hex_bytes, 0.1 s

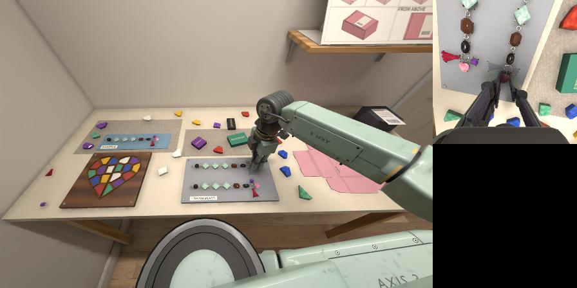R 148 472 326, 1 100 0, -26 0 96, 19. Base. Head -11 49. Camera 1290, 0 75 66, 100 0 0

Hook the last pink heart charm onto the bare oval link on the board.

80981080C800800838DC8800800800800800
